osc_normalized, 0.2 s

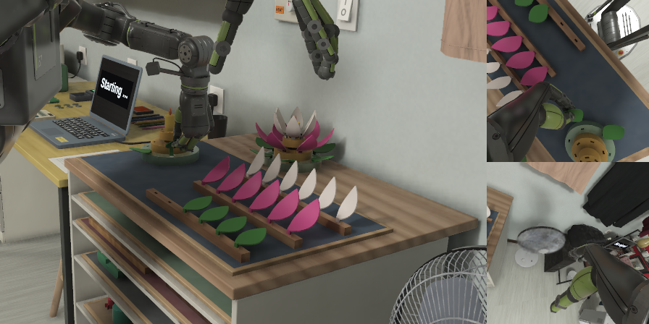R 422 -379 387, 0 -1 -100, 100 0 0, 96, tips 15 -12 123, 21 106 124, 4 106 125, -13 107 122, -28 104 102. L 310 368 92, -31 62 -72, -32 65 69, 0, tips 15 -41 124, 23 -52 125, 7 -53 124, -10 -43 56, -22 -42 51. Base. Camera 334 -1086 493, 9 95 -29, 100 -8 4

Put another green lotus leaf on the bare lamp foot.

[0.000, 0.000, 0.000, 0.000, 0.000, 0.000, -1.00, 0.000, 0.000, 0.000, 0.000, 0.000, 0.000, 0.000, 0.000, 0.000, 0.000, 0.000, 0.000, 0.000, 0.000, 0.000, -0.020, 0.129, 0.009, -0.033, 0.002, -0.257, 1.00, 0.000, 0.000, 0.000, 0.000, 0.000, 0.000, 0.000, 0.000, 0.000, 0.000, 0.000, 0.000, 0.000, 0.000, 0.000, 0.000, 0.000, 0.000]
